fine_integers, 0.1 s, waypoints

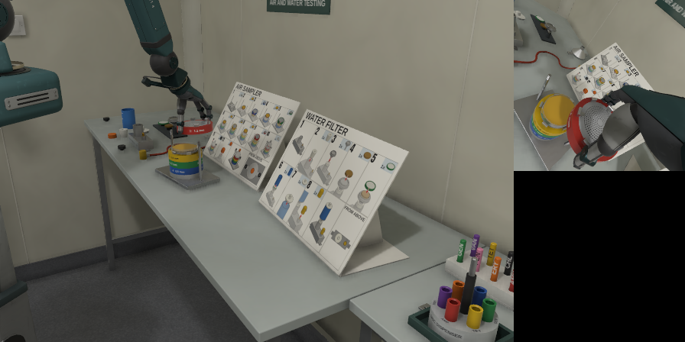R 633 -62 1046, 3 -1 -100, 99 -12 3, 96, tips 15 -10 123, 22 110 122, 4 110 122. Base. Camera -502 -833 1412, 84 41 -36, 44 -90 0
63307,-6230,104585,23343,20606,211,9600,1519,-1001,12311,2153,10962,12204,382,10963,12240,0,0,0

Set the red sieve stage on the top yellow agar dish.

63738,-5794,102414,23228,20670,347,8944,1576,1209,12632,1968,8810,12705,528,10260,12340,-29,0,-1
